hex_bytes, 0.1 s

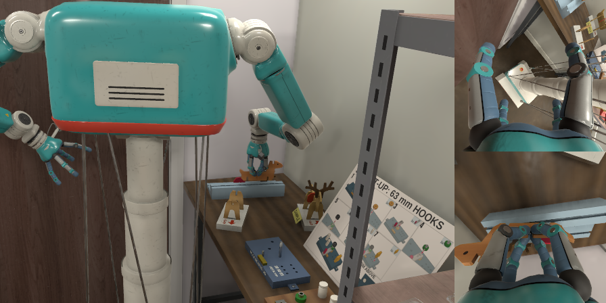R 138 638 1564, 1 100 7, -74 -4 67, 4, tips 0 -9 121, 11 0 122, 0 8 123, -8 0 122. L -482 574 1398, 66 70 26, 64 -71 28, 126, tips 0 73 123, 73 0 123, 0 -73 123, -73 0 123. Base. Camera 1519, 2 34 94, 100 -4 0

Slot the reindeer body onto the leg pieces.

84F7E07CD7DA7C38C8FFF800800800800800800800800800800800800800800800800800800000800800800800800800800800800800800800800800800
